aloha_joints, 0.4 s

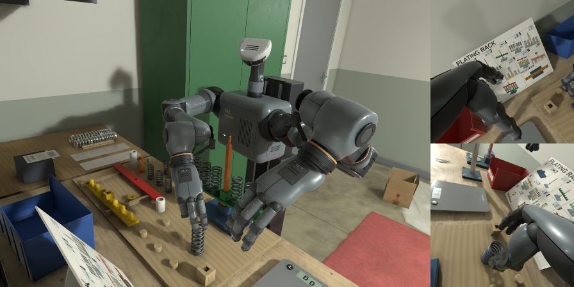R joints 94 3 -65 62 84 -57 21, 535 314 1031, -17 11 -98, 51 86 1, 59, tips 16 9 124, 27 84 125, 6 85 124, -13 40 66. L joints 36 88 -1 79 98 -85 6, 560 531 1174, 0 -26 -97, -100 1 0, 96, tips 17 13 122, 29 -106 123, 6 -107 125, -18 -107 121. Torso joints 618. Camera 898 807 1486, -59 -72 -38, -79 61 6
[0.624, 1.538, -0.020, 1.373, 1.705, -1.482, 0.109, 1.00, 0.017, 0.013, 0.122, 0.029, -0.106, 0.123, 0.006, -0.107, 0.125, -0.018, -0.107, 0.121, 1.635, 0.050, -1.138, 1.085, 1.474, -0.996, 0.371, 0.62, 0.016, 0.009, 0.124, 0.027, 0.084, 0.125, 0.006, 0.085, 0.124, -0.013, 0.040, 0.066, 0.618]

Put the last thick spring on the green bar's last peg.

[0.624, 1.538, -0.019, 1.373, 1.705, -1.483, 0.109, 1.00, 0.017, 0.013, 0.122, 0.029, -0.106, 0.123, 0.006, -0.107, 0.125, -0.018, -0.107, 0.121, 1.590, 0.033, -1.179, 1.073, 1.462, -0.959, 0.351, 0.46, 0.017, 0.016, 0.124, 0.027, 0.076, 0.125, 0.006, 0.077, 0.124, -0.013, 0.040, 0.066, 0.618]
